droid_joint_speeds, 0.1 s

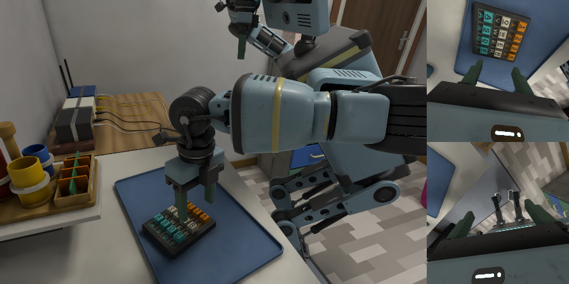R joints 153 2 -65 87 120 -114 98, 364 37 325, 0 0 -100, 0 -100 0, 110. L joints 37 109 -3 102 107 -84 -25, 421 543 99, 0 1 -100, -59 -81 -1, 64. Torso joints 269. Base. Camera 341 932 467, 11 -87 -48, -99 -14 2

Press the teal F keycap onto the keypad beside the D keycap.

[0.02, -0.01, 0.01, -0.02, 0.01, -0.01, 0.00, 0.00, 0.87, 0.31, -0.44, 0.48, 0.34, -0.18, 0.22, 0.12, -0.007, 0.000, 0.000, 0.00]
